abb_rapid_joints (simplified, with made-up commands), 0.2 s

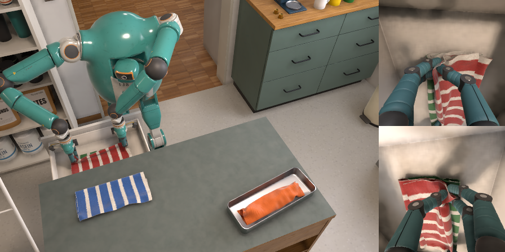R joints 32 84 -59 121 61 -59 -126, 308 -369 751, 8 0 -100, -100 2 -8, 0, tips 0 3 143, 12 18 143, -12 11 150. L joints 110 -2 -118 89 -89 44 113, 300 -118 752, 9 0 -100, 100 -1 9, 0, tips 0 -2 143, 12 -9 149, -12 -19 144. Torso joints 481. Base. Camera 1396 -153 2101, -62 22 -76, 34 94 -1
T_ROB_R: MoveAbsJ [32.4,84.4,-59.3,121.4,60.9,-58.6,-126.3], v10, fine, tool0;
T_ROB_R: g_MoveTo 0.0;
T_ROB_R: Set_thumb [0.0,2.8,143.0];
T_ROB_R: Set_index [11.5,18.2,142.9];
T_ROB_R: Set_middle [-11.5,11.1,149.8];
T_ROB_L: MoveAbsJ [110.1,-2.0,-118.1,89.4,-89.4,44.4,112.8], v10, fine, tool0;
T_ROB_L: g_MoveTo 0.0;
T_ROB_L: Set_thumb [0.0,-2.3,143.3];
T_ROB_L: Set_index [11.5,-8.9,148.7];
T_ROB_L: Set_middle [-11.5,-19.3,143.9];
Set_torso [480.9];
Set_base [0.0,0.0,0.0];

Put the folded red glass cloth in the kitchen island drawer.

T_ROB_R: MoveAbsJ [32.3,84.6,-59.5,122.1,61.1,-59.1,-126.0], v30, fine, tool0;
T_ROB_R: g_MoveTo 0.4;
T_ROB_R: Set_thumb [0.0,-3.7,141.6];
T_ROB_R: Set_index [11.5,16.7,144.9];
T_ROB_R: Set_middle [-11.5,4.1,143.8];
T_ROB_L: MoveAbsJ [110.0,-2.0,-117.8,89.7,-89.1,44.5,112.6], v30, fine, tool0;
T_ROB_L: Set_thumb [0.0,3.7,141.8];
T_ROB_L: Set_index [11.5,-4.4,143.7];
T_ROB_L: Set_middle [-11.5,-16.8,144.9];
Set_base [0.0,-0.2,0.0];
